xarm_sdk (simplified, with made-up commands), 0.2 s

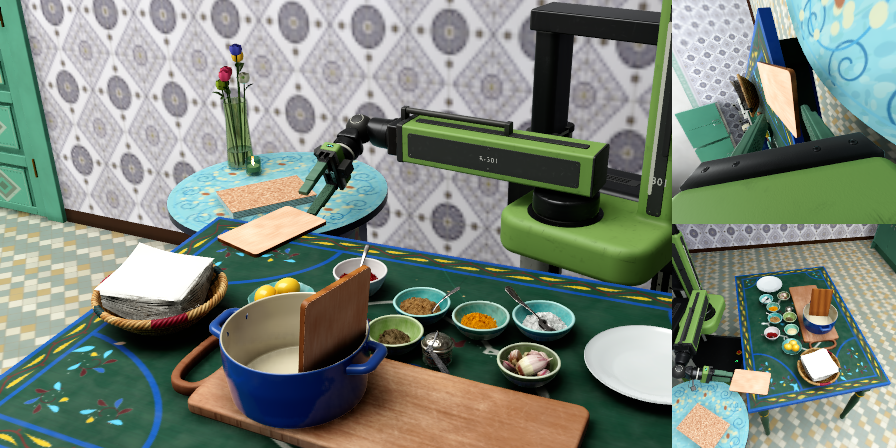R 358 -486 35, 91 16 -39, -38 -7 -92, 58. Camera 1572 763 800, -65 -63 -43, -67 74 -5
arm.set_servo_cartesian([358.0, -485.7, 34.8, -112.9, -0.4, -79.9])
arm.set_gripper_position(451)

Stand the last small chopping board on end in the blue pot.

arm.set_servo_cartesian([357.9, -485.7, 7.8, -112.7, -0.4, -79.9])
